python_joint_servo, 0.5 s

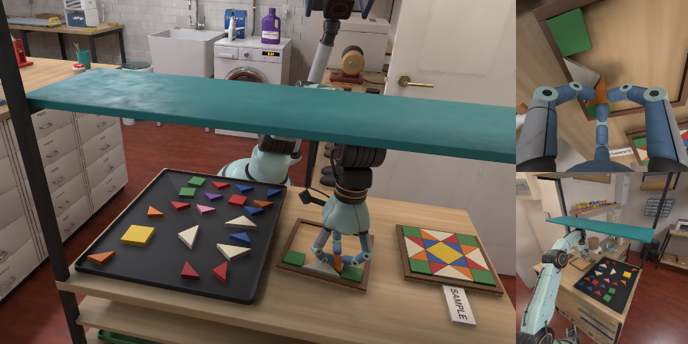R joints 42 37 44 8 88 -111, 491 -404 31, 0 -2 -100, 36 93 -2, 18, tips 0 -19 133, 13 8 132, -14 8 132. Torso joints 50. Base. Camera 776 -973 547, -59 66 -47, 73 69 4
arm.servo_j([0.738, 0.647, 0.768, 0.142, 1.537, -1.933])
arm.gripper.move(0.018)
arm.move_thumb(0.000, -0.019, 0.133)
arm.move_index(0.013, 0.008, 0.132)
arm.move_middle(-0.014, 0.008, 0.132)
torso.move(0.050)
base.move(0.000, 0.000, 0.000)

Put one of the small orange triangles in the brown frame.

arm.servo_j([0.735, 0.658, 0.770, 0.142, 1.523, -1.932])
arm.gripper.move(0.003)
arm.move_thumb(0.000, -0.013, 0.129)
arm.move_index(0.007, 0.004, 0.127)
arm.move_middle(-0.008, 0.004, 0.127)
